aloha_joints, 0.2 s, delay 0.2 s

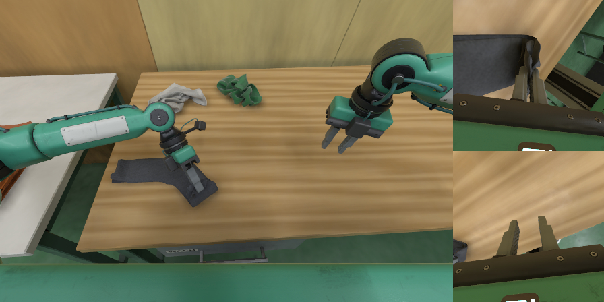R joints 99 65 -92 128 -81 88 -99, 446 -269 951, 0 8 -100, -32 -94 -8, 30. L joints 70 43 -83 116 112 -77 16, 388 77 844, -51 -40 -76, -60 -47 65, 5. Torso joints 552. Base. Head 0 52. Camera 130 -1 1336, 61 0 -79, 0 -100 0
[1.219, 0.745, -1.449, 2.021, 1.960, -1.350, 0.278, 0.04, 1.735, 1.138, -1.612, 2.227, -1.413, 1.538, -1.729, 0.27, 0.552, 0.000, 0.000, 0.000, -0.001, 0.907]

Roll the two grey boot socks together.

[1.115, 0.758, -1.406, 1.888, 2.134, -1.382, 0.091, 0.00, 1.735, 1.138, -1.613, 2.227, -1.413, 1.538, -1.729, 0.27, 0.552, 0.000, 0.000, 0.000, -0.003, 0.907]
